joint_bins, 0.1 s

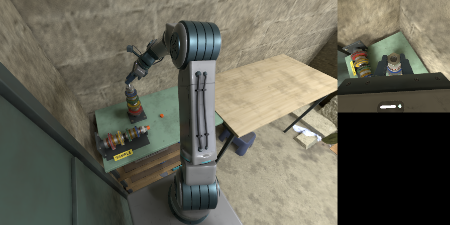R joints 22 30 17 93 45 55 79, 647 52 295, 27 65 -71, 92 -39 0, 29. Torso joints 518. Camera -6 117 746, 60 -28 -75, -42 -91 0

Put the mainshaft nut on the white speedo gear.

128 128 128 128 128 128 128 44 128
